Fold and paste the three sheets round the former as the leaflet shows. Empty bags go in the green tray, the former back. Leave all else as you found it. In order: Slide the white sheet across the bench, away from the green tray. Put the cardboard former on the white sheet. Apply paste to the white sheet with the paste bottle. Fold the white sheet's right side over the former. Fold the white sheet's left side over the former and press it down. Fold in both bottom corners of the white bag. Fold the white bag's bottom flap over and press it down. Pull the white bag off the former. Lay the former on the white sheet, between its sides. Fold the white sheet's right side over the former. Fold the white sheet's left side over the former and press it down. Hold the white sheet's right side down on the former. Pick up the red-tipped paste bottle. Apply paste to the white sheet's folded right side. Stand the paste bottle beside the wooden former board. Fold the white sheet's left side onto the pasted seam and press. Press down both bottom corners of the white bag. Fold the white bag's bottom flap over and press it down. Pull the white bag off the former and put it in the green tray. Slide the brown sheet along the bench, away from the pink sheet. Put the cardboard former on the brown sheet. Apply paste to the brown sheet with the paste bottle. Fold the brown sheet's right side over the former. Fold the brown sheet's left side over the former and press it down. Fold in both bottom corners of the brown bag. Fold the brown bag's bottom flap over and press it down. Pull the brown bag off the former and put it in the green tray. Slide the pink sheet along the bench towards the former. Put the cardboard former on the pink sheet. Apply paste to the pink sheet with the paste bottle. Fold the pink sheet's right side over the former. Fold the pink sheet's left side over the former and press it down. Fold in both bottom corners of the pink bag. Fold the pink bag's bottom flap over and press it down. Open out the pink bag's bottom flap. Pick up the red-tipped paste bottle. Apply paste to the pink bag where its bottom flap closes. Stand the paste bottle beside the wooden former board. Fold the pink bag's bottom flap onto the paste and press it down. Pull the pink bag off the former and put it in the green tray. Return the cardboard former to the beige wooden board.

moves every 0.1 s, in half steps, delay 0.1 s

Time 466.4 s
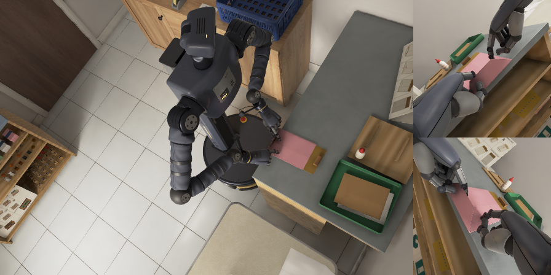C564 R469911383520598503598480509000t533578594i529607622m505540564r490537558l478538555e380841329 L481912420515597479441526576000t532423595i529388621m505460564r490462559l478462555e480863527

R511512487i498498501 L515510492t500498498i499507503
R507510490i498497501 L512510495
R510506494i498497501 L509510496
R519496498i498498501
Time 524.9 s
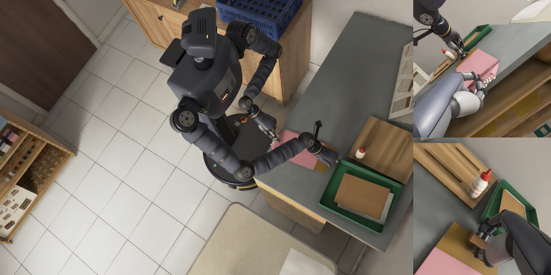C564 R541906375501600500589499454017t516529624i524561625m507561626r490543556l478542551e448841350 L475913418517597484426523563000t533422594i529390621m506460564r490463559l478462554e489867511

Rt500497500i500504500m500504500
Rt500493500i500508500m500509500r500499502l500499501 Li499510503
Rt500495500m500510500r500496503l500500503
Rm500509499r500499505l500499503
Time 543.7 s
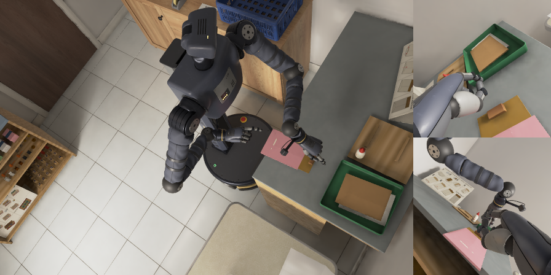C564 R454891408570571493571430493000t533578594i529610621m505540564r490538559l478537554e365852345 L522891376504600498414504551000t533422594i529390621m506460564r490463559l478462554e510855469

hold
hold
hold
Lt500501502
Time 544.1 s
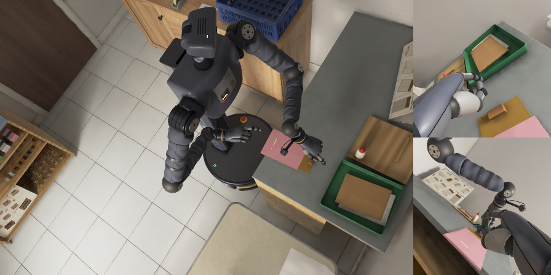C564 R454891408570571493571430493000t533578594i529610621m505540564r490538559l478537554e365852345 L522891376504600497414505551000t533422594i529390621m506460564r490463559l478462554e510855470

Lt498515515i498501501m500502512r500499500
Lt493544530i497503502m499490540r500499501l500500501
Lt487571529i496505503m500459557r500498504l501500502
Lt487568515i497503502m500436546r500499504l501499504
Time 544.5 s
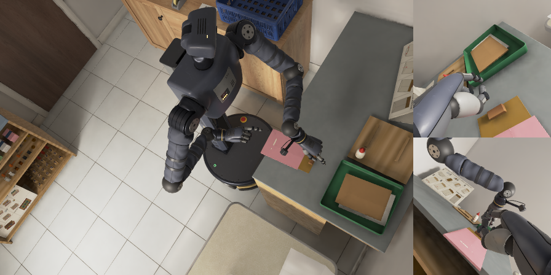C564 R454891408570571493571430493000t533578594i529610621m505540564r490538559l478537554e365852345 L522891376504600497414505551000t531437610i527391622m506462580r490462559l478462555e510855470

Lt488551500i498502501m501444521
Lt493526495r500500502l500499503
Lm501489499r500500502
hold
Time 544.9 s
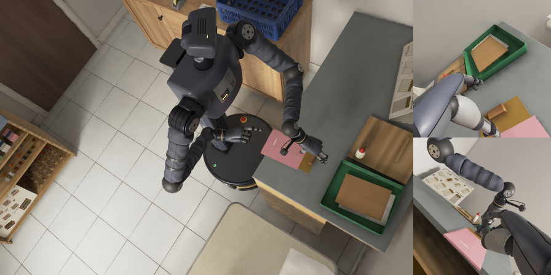C564 R454891408570571493571430493000t533578594i529610621m505540564r490538559l478537554e365852345 L522891376504600497414505551096t516509624i524394624m506397626r490461563l479461558e510855470

Lr500499501
Rt500498502 Lr500499501
Rt499484516i499499501m500499512
Rt493453531i497498502m500510540r500500502l500501501 Lr500499501
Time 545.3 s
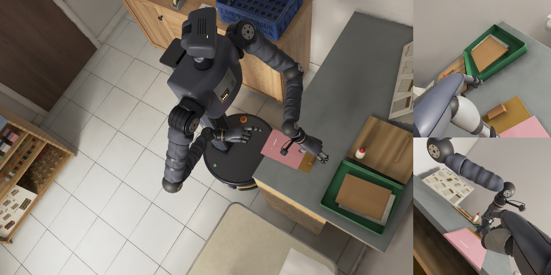C564 R454891408570571493571430493000t533575598i528610621m505539566r490538559l478537554e365852345 L522891376504600497414505551096t515513623i524394624m506394625r490460565l479461560e510855470

Rt488426528i495494504m500541557r500500503l501501503
Rt486429514i496495503m502564546r500502506
Rt488453499i498498501m501556521l501501504
Rt493477496m500531503l500501503
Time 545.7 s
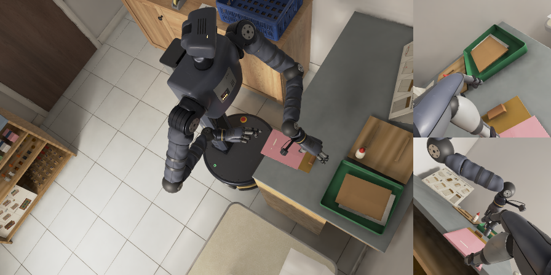C564 R454891408570571493571430493089t519497626i524605625m507596626r490539564l479538558e365852345 L522891376504600497414505551096t515513623i524394624m506394625r490460566l479461560e510855470

Rt496491497m500511499r500500502l500500501
Rr500500501l500500501
hold
R501510498499500493500t500512502i500492501m500491500 L502508501t500492502i500512501m500508500
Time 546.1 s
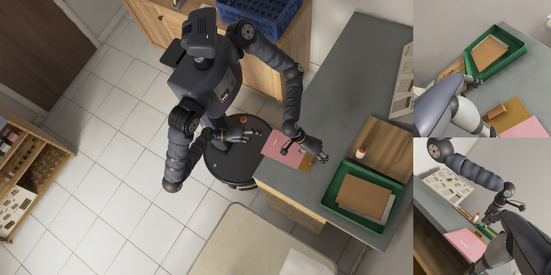C564 R454891408570571493571430493096t515488623i524604625m506606625r490540566l479539560e365852345 L522891376504600497414505551096t515513623i524394624m506394625r490460566l479461560e510855470

R505530498498500481500t500516502i500488501m500488500 L503522504t500488502i500515501m500512500
R512548495496500471500i500491500m500488500 L502526505t500489501i500513500m500512500
R519562489496500467500t500507500m500488500 L501520503500502500500t500489500i500511500m500512500
R524564488497500474500t500505500i500495499m500488500 L501512503t500491499i500512500m500512500
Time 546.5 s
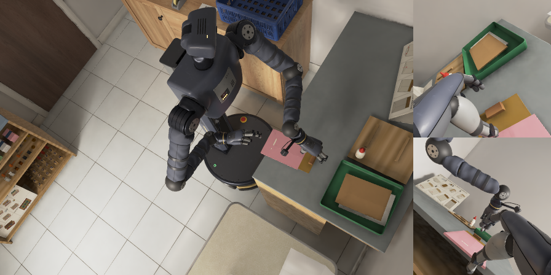C564 R456899407580559492559419495076t515502625i523592626m506594625r490540566l478539560e367855347 L523895377504600497414505551078t515501625i524410625m506406625r490460566l479461560e510856471

R528558485498500486500t500501498i500491499m500488500 Lt500490500i500512500m500512500
R524542488499500493500t500501498i500490500m500488500 L500500500t500489500i500505500m500512500
R515522492t500508499i500489500m500488500 Lt500490500i500504500m500505500
R504508496t500511500i500488500m500490500 Lt500497500m500504500
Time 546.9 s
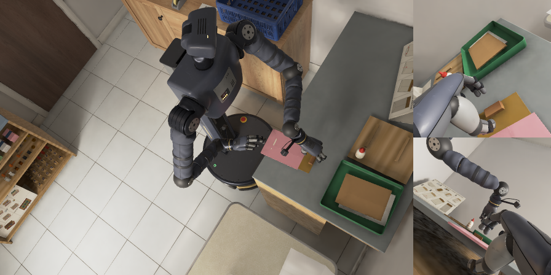C564 R462909404587549492549413496059t515506625i523582626m506578625r490540566l478539560e375861352 L523896377504600497414505551052t515488625i524422625m506421626r490460566l479461560e509856471

Rt500511500i500489500m500495500 Lt500497500
R503500499t500511500i500494500m500497500 Lm500503500
R508500497t500501500i500499500m500498500 Lt500492499i499504500m500505499r500500498l500500499
R516500490t500506499i500496499m500495499r500501499l500501498 L500504500t500498500i500501500m500502500r499500500l501500500
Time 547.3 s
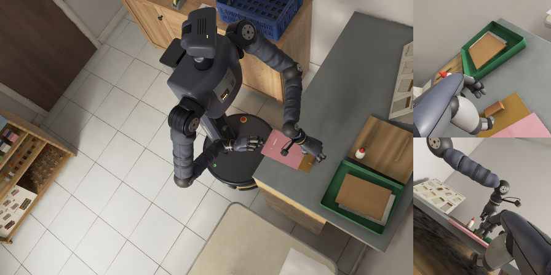C564 R462910404586550492549413496036t515520624i523571626m506570625r490540566l478539560e375861352 L523896377504600497414505551045t515484625i524424625m506424625r490460566l479461560e509856471

R525500486t500504500i500499500m500499500r500501500l500501500 L500510500i500499500m500499500r500500501
R529500483t500507499i500496499m500498499l501500499 L500520500r500500501l500500501
R526500484t500501500i500501500m500502500r500500501l501500501 L500528500
R519500489t500504500i500496500m500496500 L500532500t500501500
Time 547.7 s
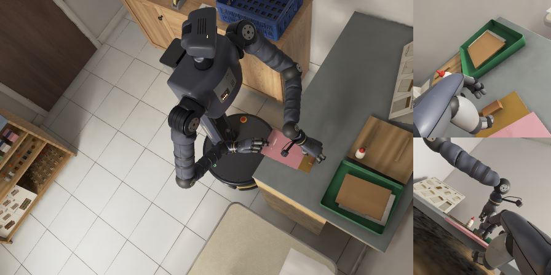C564 R468910401586550492550413496028t515525624i523568625m506568625r490541566l479539559e377861351 L523899377504600497414505551043t515482625i524424625m506424625r490460566l479461560e509857471

L498534499
Ri500496500 L497530501t500491500i500509500m500509500
Rt500504500i500495500m500496500 L499522502t500487500i500512500m500512500
Rm500496500 L502512501t500488500i500512500m500512500
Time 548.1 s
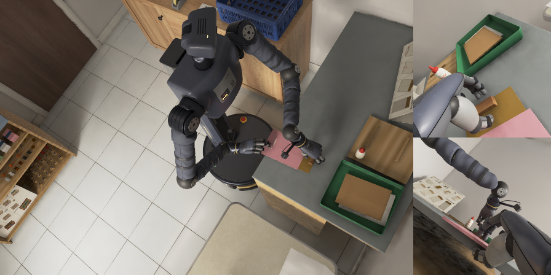C564 R469910400586550492549413496022t515528624i523565625m506564625r490540566l479539560e379861351 L523906377504600497414505551035t515478625i524428626m506428626r490460566l478461560e507859472

Rt500504500i500496500m500496500 L500504500t500488500i500512500m500512500
Rt500504500i500495500m500496500 Lt500497499i500502499m500502499l500500499
Ri500495500m500496500 Lt501493497i499503498m500503497r500500498l501500498
Rt500504500i500495500m500495500 Lt501486494i498505497m500505496r500500497l501500497
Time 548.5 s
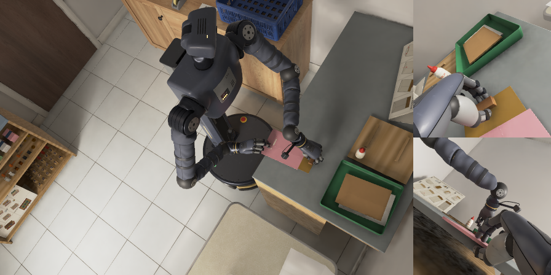C564 R469910400586550492549413496012t515532624i524559626m506559625r490540566l479539560e379861351 L523906377504600497414505551017t515470625i524437626m506437626r490460566l478461560e506859472

R500500500t500504500i500500499m500501500 Lt502484495i499507498m499507497r500500497
Ri500501500 Li499508498m499508497r500500497l501500497
Rt500502499i499496499m500497499 Lr500500497
Rt500508497i499491498m499492497r500500498l500500498 Lr500500497l501499498
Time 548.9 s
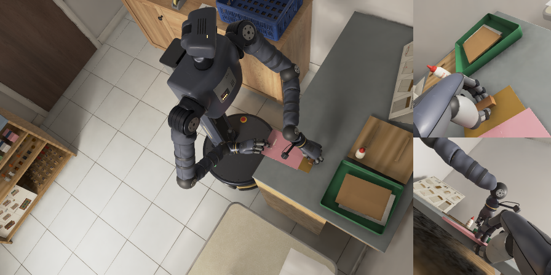C564 R469910400586550492549413496009t516536624i524559626m506559625r490540566l479539560e378861351 L523907377504600497414505552015t515468624i524437625m506437624r490460562l479461556e506859472

Rt501514495i498488496m499489496r500500497 Lr500500497l500500498
Rt501516494l500500497
Rt502516494r500500497 Lt501485495r500499497l500500498
Rr500500497l501500498
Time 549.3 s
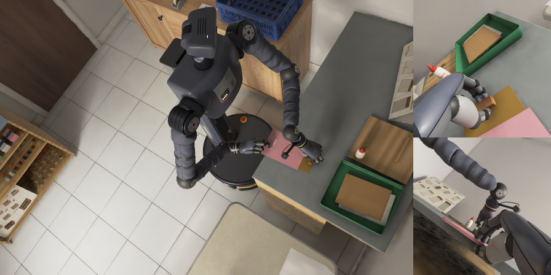C564 R469910400587549492549413496006t515536624i524556625m506557625r490540563l479539557e379861351 L523907377504600497414505552015t515468624i524438625m506437624r491460559l479461553e506859472

Rl501501498
Rm500490496r500500497l501501498 Lr499499499l500499499
hold
Rr499500497l500500498
Lr500499499l500499499
Rr500501498l500500498
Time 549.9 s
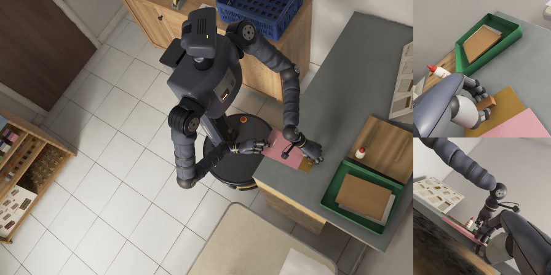C564 R469910400587549492549413496006t516536623i524556625m507557625r490540558l479540553e379861351 L523907377504600497414505551015t515468624i524438625m506437624r490458556l478459551e506859472

hold
hold
Rt501515495r499501499l500501499
hold
hold
Rm499490495r500501499
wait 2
R496502500 L499498497
R491502500 L500498496
R486502502 L501498494
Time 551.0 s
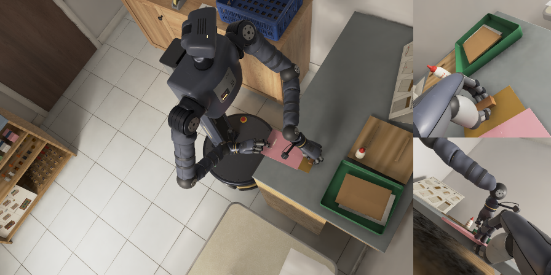C564 R469910400587549492549413496006t516536624i524556625m507557625r490542556l478541551e378861351 L522907376504600497414505551015t515468624i524438625m506437624r490458556l478459551e506859471

R482500504 L501498489e505494489
R475500505501502503500 L501500485
R467500504 L501498480500502500500
R460502504 L501498476
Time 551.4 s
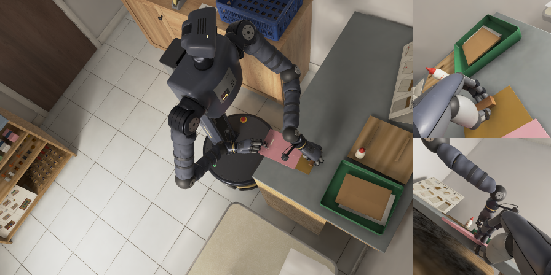C564 R464909400587549491549413495006t516536624i524556625m507557625r490542556l478541551e375861351 L523907374504600497415505552015t515468624i524438625m506437624r490458556l478459551e507858468

R454502506499502502500 L503498472500502500500
R453502508 L502498470
R452502507501502503500 L502498470500502500500
R452502507501502503500 L501500471
